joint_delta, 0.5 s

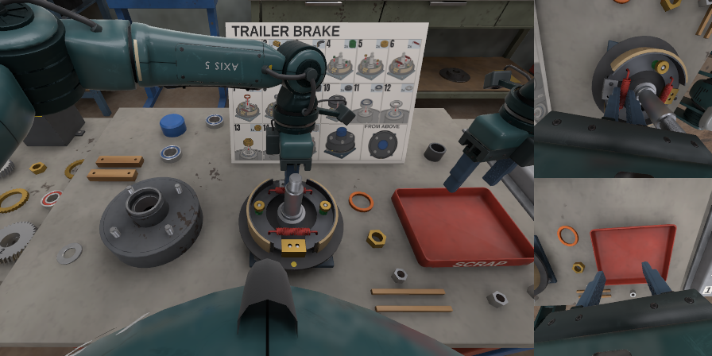R joints 120 72 -118 115 98 -88 29, 391 -341 128, -1 -1 -100, 19 -98 0, 65. L joints 98 5 -104 80 -68 82 -18, 415 -43 82, -21 0 -98, -98 0 21, 12. Torso joints 366. Base. Camera 108 0 452, 66 0 -75, 0 -100 0

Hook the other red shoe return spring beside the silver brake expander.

L499500500500499499500515
